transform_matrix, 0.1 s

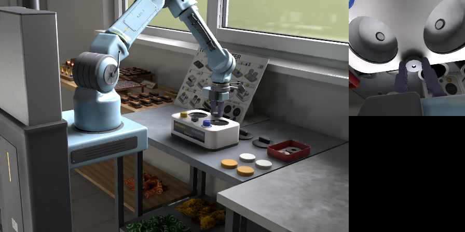R 512 -95 93, 1 1 -100, -3 100 1, 24. Base. Camera -598 -1191 556, 61 74 -29, 78 -63 2
matrix: -1.000 -0.027 0.011 0.512 -0.027 1.000 0.008 -0.095 -0.012 0.008 -1.000 0.093; gripper: 0.024
base: 0.000 0.000 0.000

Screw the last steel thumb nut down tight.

matrix: -0.976 0.216 0.013 0.508 0.216 0.976 0.005 -0.096 -0.012 0.008 -1.000 0.092; gripper: 0.016
